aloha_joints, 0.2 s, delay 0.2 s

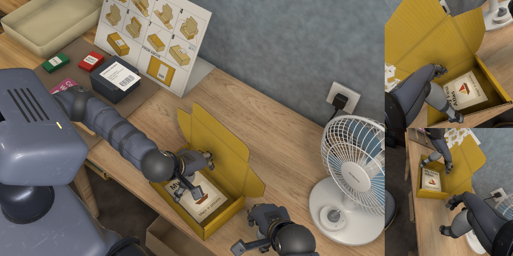R joints 37 83 -53 131 79 -45 -4, 390 -251 144, 0 0 -100, 64 77 0, 50, tips 15 14 124, 23 80 125, 7 79 125, -10 40 66, -21 39 59. L joints 57 16 -85 118 20 -102 88, 424 -29 99, 2 0 -100, -100 3 -2, 96, tips 15 21 119, 21 -109 122, 4 -112 122, -13 -109 121, -28 -103 103. Torso joints 681. Base. Camera -30 -393 1116, 46 38 -80, 64 -77 1
[0.991, 0.280, -1.486, 2.065, 0.352, -1.775, 1.542, 1.00, 0.015, 0.021, 0.119, 0.021, -0.109, 0.122, 0.004, -0.112, 0.122, -0.013, -0.109, 0.121, -0.028, -0.103, 0.103, 0.649, 1.457, -0.918, 2.293, 1.374, -0.792, -0.075, 0.53, 0.015, 0.014, 0.124, 0.023, 0.080, 0.125, 0.007, 0.079, 0.125, -0.010, 0.040, 0.066, -0.021, 0.039, 0.059, 0.681, 0.000, 0.000, 0.000]

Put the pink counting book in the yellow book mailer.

[1.027, 0.661, -1.464, 2.311, 0.452, -1.505, 1.312, 1.00, 0.015, 0.018, 0.121, 0.021, -0.110, 0.122, 0.004, -0.111, 0.123, -0.013, -0.112, 0.119, -0.028, -0.110, 0.099, 0.649, 1.460, -0.917, 2.294, 1.377, -0.790, -0.077, 0.53, 0.015, 0.014, 0.124, 0.023, 0.080, 0.126, 0.007, 0.079, 0.125, -0.010, 0.041, 0.066, -0.021, 0.039, 0.059, 0.681, 0.000, 0.000, 0.000]
